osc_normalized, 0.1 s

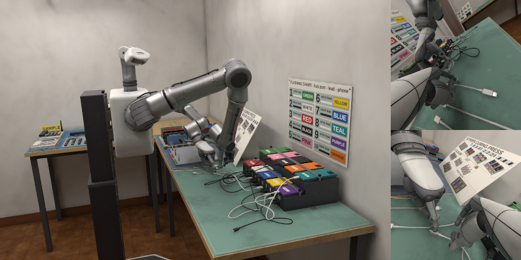R 474 -29 48, -11 9 -99, 75 66 -3, 6, tips 17 35 123, 18 67 124, 7 47 80, -11 43 71. L 416 65 16, 4 -7 -100, -50 86 -8, 0, tips 27 -86 102, 30 -118 131, 6 -43 70, -10 -41 63. Base. Camera -4 -1508 633, 22 95 -24, 97 -24 -5

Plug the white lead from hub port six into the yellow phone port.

[0.000, 0.000, 0.000, 0.000, 0.000, 0.000, 0.88, 0.000, 0.000, 0.000, 0.000, 0.000, 0.000, 0.000, 0.000, 0.000, 0.000, 0.000, 0.000, -0.007, -0.005, -0.005, -0.001, 0.001, -0.006, 1.00, 0.000, 0.000, 0.000, 0.001, 0.008, 0.002, 0.000, 0.000, 0.000, 0.000, 0.000, 0.000, 0.000, 0.000, 0.000]
